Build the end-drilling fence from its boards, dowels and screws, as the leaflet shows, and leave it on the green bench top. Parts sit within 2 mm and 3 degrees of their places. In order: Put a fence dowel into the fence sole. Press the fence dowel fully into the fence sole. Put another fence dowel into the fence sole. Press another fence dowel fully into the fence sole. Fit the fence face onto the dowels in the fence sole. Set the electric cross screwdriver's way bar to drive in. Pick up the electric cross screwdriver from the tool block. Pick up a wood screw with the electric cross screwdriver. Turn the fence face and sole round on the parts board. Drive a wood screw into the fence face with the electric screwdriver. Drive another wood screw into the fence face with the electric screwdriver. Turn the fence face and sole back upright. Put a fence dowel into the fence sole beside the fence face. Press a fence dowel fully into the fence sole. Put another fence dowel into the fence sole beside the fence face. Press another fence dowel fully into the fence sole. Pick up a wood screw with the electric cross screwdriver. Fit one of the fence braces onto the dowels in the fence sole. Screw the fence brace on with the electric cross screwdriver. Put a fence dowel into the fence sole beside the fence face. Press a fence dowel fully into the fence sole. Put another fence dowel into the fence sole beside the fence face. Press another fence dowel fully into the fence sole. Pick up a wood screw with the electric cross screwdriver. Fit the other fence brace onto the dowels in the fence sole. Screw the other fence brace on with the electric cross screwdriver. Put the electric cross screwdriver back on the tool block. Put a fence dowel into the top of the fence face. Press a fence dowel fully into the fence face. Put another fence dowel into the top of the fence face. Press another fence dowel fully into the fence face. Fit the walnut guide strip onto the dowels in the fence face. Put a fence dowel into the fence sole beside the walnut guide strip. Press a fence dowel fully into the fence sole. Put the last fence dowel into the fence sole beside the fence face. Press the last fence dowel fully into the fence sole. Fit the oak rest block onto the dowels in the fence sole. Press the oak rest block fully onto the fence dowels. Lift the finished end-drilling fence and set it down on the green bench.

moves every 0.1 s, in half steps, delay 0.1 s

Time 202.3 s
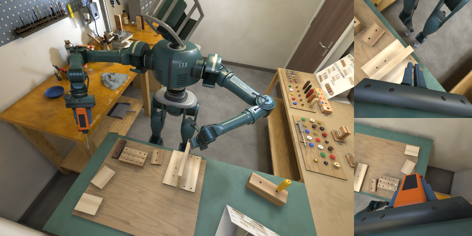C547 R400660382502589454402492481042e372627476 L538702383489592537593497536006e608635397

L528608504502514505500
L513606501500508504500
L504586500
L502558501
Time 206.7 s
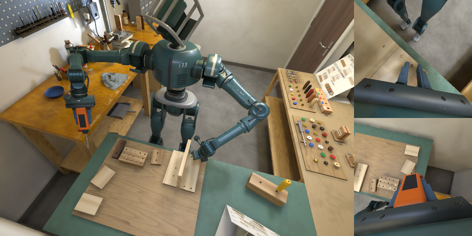C547 R400660382502589454402492481042e372627476 L545734385493596528596499527020e608646399

L516498504466500489500
L514508503473500492500
L509520504484500496500
L504528501
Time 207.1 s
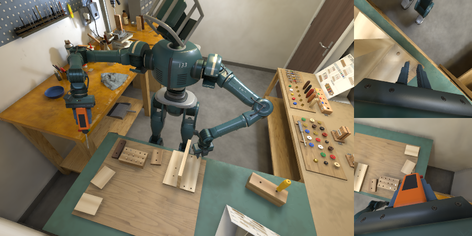C547 R400660382502589454402492481042e372627476 L547733386500600503596499527020e612644402

L504532501
L504534500501500498500
L504532501
L506532502
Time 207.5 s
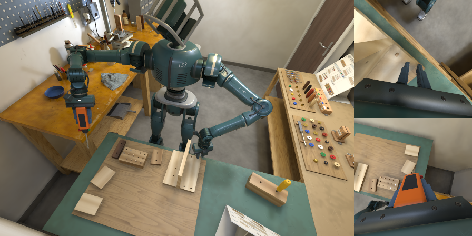C547 R400659383502588453402492481042e372627476 L547735386499600499596501527020e613645402

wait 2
L507532503
hold
R508500497502498501500 L507530503
R523506500507492503500 L507518503
